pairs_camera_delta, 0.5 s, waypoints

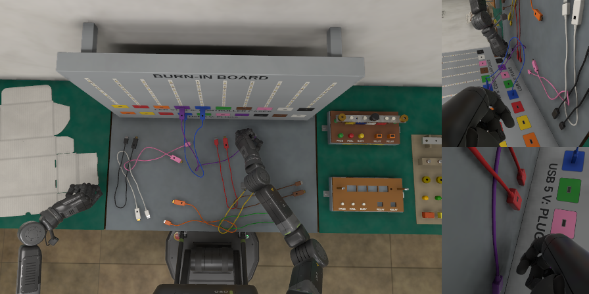R 126 -49 1269, 47 -58 67, -81 -58 7, 16, tips 17 25 106, 17 69 108, 6 44 74, -10 40 66, -21 39 60. L -453 124 1102, 1 -73 68, -100 -1 0, 16, tips 17 -25 106, 17 -69 108, 6 -43 74, -10 -40 66, -21 -39 60. Base. Camera 1275, 1 -13 -99

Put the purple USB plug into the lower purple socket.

R: position x=+3 y=+6 z=+7 rotation rx=+0.0 ry=+1.1 rz=+8.0 grip=-5 thumb thumb_x=+0 thumb_y=+2 thumb_z=-1 index index_x=+0 index_y=-2 index_z=-1 middle middle_x=-1 middle_y=+0 middle_z=+0 ring ring_x=+0 ring_y=+0 ring_z=-1 little little_x=+0 little_y=+0 little_z=-1 | L: position x=+0 y=+0 z=+0 grip=+1 thumb thumb_x=+0 thumb_y=+0 thumb_z=+0 index index_x=+0 index_y=+0 index_z=+0 middle middle_x=+0 middle_y=+0 middle_z=+0 ring ring_x=+0 ring_y=+0 ring_z=-1 little little_x=+1 little_y=+0 little_z=+0 | base forward=+0 left=+0 turn_left=+0.0
